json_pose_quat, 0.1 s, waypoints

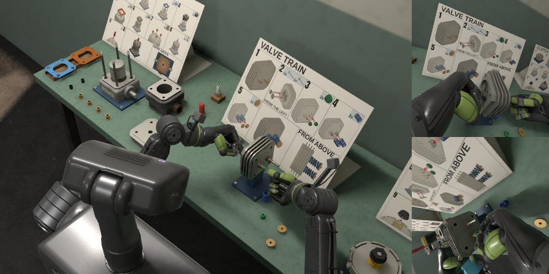R 536 47 113, -1 100 -4, 50 -3 -87, 0, tips 18 38 105, 19 55 107, 6 43 72, -10 40 64, -21 40 58. L 542 126 115, 13 -82 -56, -99 -16 1, 0, tips 21 -43 81, 18 -44 123, 6 -44 74, -10 -40 66, -22 -39 60. Base. Camera -231 -403 1127, 53 46 -71, 65 -76 0
{"right": {"position": [0.536, 0.047, 0.113], "rotation": [0.670, -0.696, -0.189, -0.177], "gripper": 0.000, "thumb": [0.018, 0.038, 0.105], "index": [0.019, 0.055, 0.107], "middle": [0.006, 0.043, 0.072], "ring": [-0.010, 0.040, 0.064], "little": [-0.021, 0.040, 0.058]}, "left": {"position": [0.542, 0.126, 0.115], "rotation": [0.305, 0.674, -0.571, 0.355], "gripper": 0.000, "thumb": [0.021, -0.043, 0.081], "index": [0.018, -0.044, 0.123], "middle": [0.006, -0.044, 0.074], "ring": [-0.010, -0.040, 0.066], "little": [-0.022, -0.039, 0.060]}, "base": [0.000, 0.000, 0.000]}

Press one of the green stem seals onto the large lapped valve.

{"right": {"position": [0.537, 0.049, 0.114], "rotation": [0.670, -0.695, -0.190, -0.177], "gripper": 0.001, "thumb": [0.019, 0.042, 0.102], "index": [0.020, 0.049, 0.104], "middle": [0.006, 0.043, 0.070], "ring": [-0.010, 0.040, 0.062], "little": [-0.020, 0.040, 0.056]}, "left": {"position": [0.542, 0.126, 0.116], "rotation": [0.300, 0.675, -0.574, 0.355], "thumb": [0.021, -0.044, 0.080], "index": [0.015, -0.048, 0.124], "ring": [-0.010, -0.040, 0.067], "little": [-0.022, -0.039, 0.061]}}
